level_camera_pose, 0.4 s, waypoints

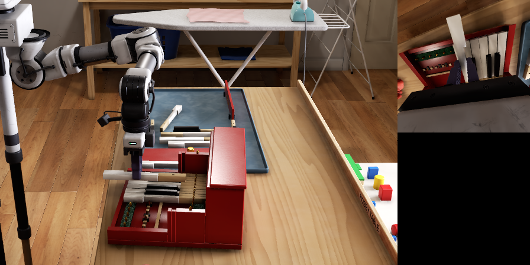R -145 742 1423, 0 100 0, 5 0 100, 15. Base. Camera 843, 1 40 91, 100 -1 0
R464685606500600500505500600015 B500500500

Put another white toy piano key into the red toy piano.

R474691596501600499505501600009
